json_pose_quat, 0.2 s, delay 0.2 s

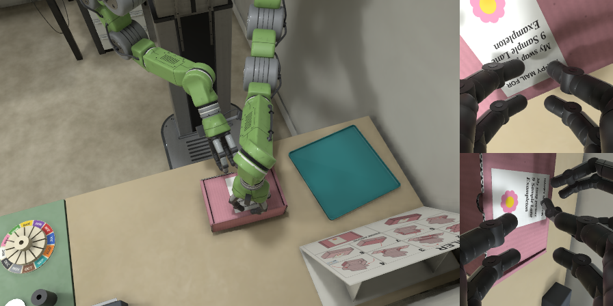R 487 -48 920, 80 10 -59, 59 7 81, 31, tips 19 -24 147, 18 24 147, -18 23 146, -18 -24 146. L 602 -23 881, 3 0 -100, 53 85 1, 18, tips 18 16 147, 18 -18 148, -18 -16 147, -18 16 147. Base. Camera 924 -188 1826, -46 15 -88, 30 95 1
{"right": {"position": [0.487, -0.048, 0.920], "rotation": [0.301, 0.591, 0.668, 0.338], "gripper": 0.031, "thumb": [0.019, -0.024, 0.147], "index": [0.018, 0.024, 0.147], "middle": [-0.018, 0.023, 0.146], "ring": [-0.018, -0.024, 0.146]}, "left": {"position": [0.602, -0.023, 0.881], "rotation": [0.016, 0.273, 0.962, 0.002], "gripper": 0.018, "thumb": [0.018, 0.016, 0.147], "index": [0.018, -0.018, 0.148], "middle": [-0.018, -0.016, 0.147], "ring": [-0.018, 0.016, 0.147]}, "base": [0.000, 0.000, 0.000]}

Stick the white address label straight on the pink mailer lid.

{"right": {"position": [0.491, -0.130, 0.950], "rotation": [0.394, 0.676, 0.539, 0.312], "gripper": 0.032, "middle": [-0.018, 0.024, 0.147], "ring": [-0.018, -0.024, 0.147]}, "left": {"position": [0.566, -0.025, 0.887], "rotation": [0.018, 0.257, 0.966, 0.004], "gripper": 0.016, "thumb": [0.018, 0.017, 0.147], "index": [0.018, -0.017, 0.147]}}
